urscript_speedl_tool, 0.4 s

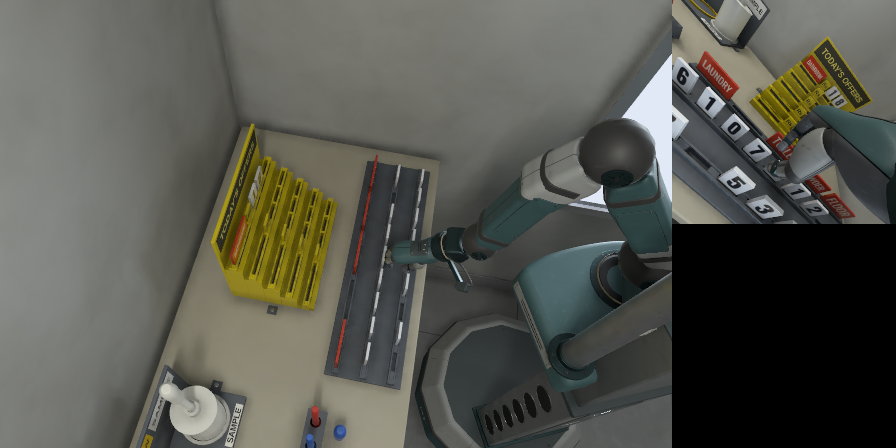R 176 1151 495, -15 98 11, -98 -16 13, 9, tips 15 29 124, 15 64 126, 7 43 74. Base. Camera 1245, 2 88 47, 100 -3 0

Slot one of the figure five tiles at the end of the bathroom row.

speedl(in_tool([0.028, -0.068, 0.039, 0.10, -0.01, -0.07]), a=5)
rq_move(229)
set_thumb([0.000, 0.000, 0.000])
set_index([0.000, 0.000, 0.000])
set_middle([0.000, 0.000, 0.000])
set_base([0.000, 0.000, 0.000])
